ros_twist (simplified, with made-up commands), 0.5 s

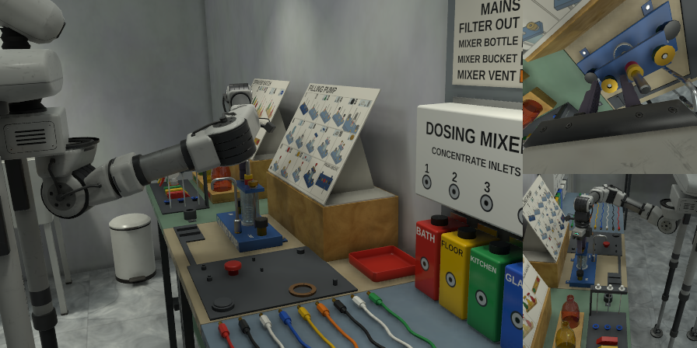R 688 224 162, 0 0 -100, -32 -95 0, 36. Base. Camera 315 -1135 485, 29 93 -23, 95 -31 -5

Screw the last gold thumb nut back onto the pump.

twist: {linear: {x: 0.002, y: 0.000, z: 0.000}, angular: {x: 0.00, y: 0.00, z: 2.21}}
gripper: {position: 0.036}
cmd_vel: {linear: {x: 0.000, y: 0.000}, angular: {z: 0.000}}
